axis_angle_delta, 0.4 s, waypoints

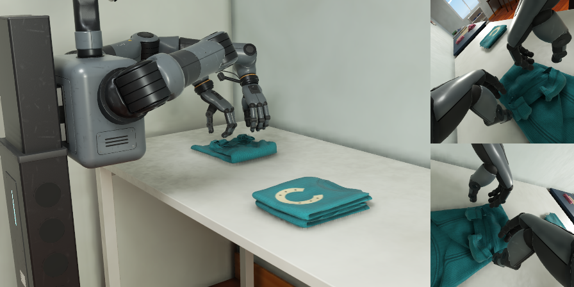R 527 176 85, -9 12 -99, 61 -78 -15, 37, tips 17 20 124, 26 74 125, 6 74 125, -15 74 121. L 657 177 84, 2 8 -100, 19 98 8, 37, tips 16 -20 124, 26 -74 125, 6 -74 125, -15 -74 121. Base. Camera -431 -1353 507, 51 82 -25, 85 -53 -3

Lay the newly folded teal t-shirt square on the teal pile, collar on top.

right position: -0.1 -11.0 -2.0; rotation: -0.14 -0.07 -0.99 22.4; gripper: 4.3; thumb: 0.0 -0.3 0.0; index: 0.0 0.3 0.0; middle: 0.0 0.3 0.0; ring: 0.0 0.3 0.0
left position: -0.8 -9.0 -1.9; rotation: 0.01 0.02 -1.00 14.7; gripper: 4.3; thumb: 0.0 0.3 0.0; index: 0.0 -0.3 0.0; middle: 0.0 -0.3 0.0; ring: 0.0 -0.3 0.0
base: 0.0 0.0 0.0
